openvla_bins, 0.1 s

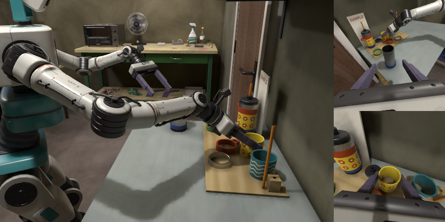R 300 107 865, 81 50 31, 12 38 -92, 73. L -29 -93 1114, 58 74 -34, -72 27 -64, 95. Camera 489, -1 -93 -38

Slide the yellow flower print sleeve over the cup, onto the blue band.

125 120 128 128 126 127 141 128 128 128 128 128 128 189
